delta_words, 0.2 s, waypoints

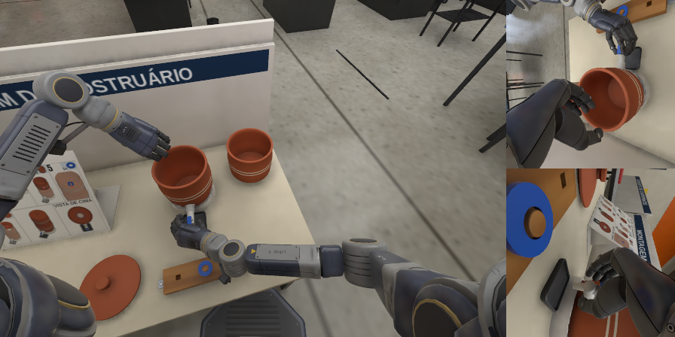R -203 668 257, -23 55 80, -97 -10 -22, 38, tips 15 21 124, 21 73 125, 4 74 126, -12 74 122, -27 74 110. L -291 456 393, -11 86 50, -85 -35 40, 36, tips 15 -21 124, 21 -72 125, 4 -72 125, -13 -73 122, -27 -75 109. Base. Head 0 54. Camera 737, 0 81 58, 100 0 0

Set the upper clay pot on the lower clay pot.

R right 1 up 20 near 5 open 1t500501500i500499500m500499500r500499500l499501500 L right 9 down 3 away 6 tipnear 1 ccw 1 tipright 1 open 1t500500500i500500500r500501500l500500500 B500500500
